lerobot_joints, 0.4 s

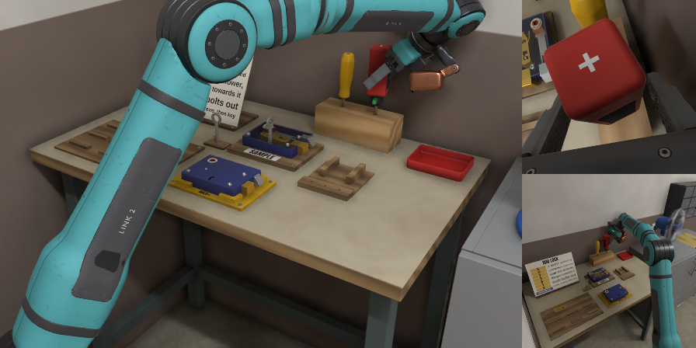R joints 32 28 70 39 97 71, 834 -323 149, 14 65 -75, 97 -24 -2, 72. Camera -407 -599 582, 80 36 -47, 41 -91 0
{"j1.pos": 32.2, "j2.pos": 28.5, "j3.pos": 69.6, "j4.pos": 38.8, "j5.pos": 96.6, "j6.pos": 71.3, "grip.pos": 65}

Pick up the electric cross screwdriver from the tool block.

{"j1.pos": 28.2, "j2.pos": 26.2, "j3.pos": 68.2, "j4.pos": 21.5, "j5.pos": 92.1, "j6.pos": 65.5, "grip.pos": 65}
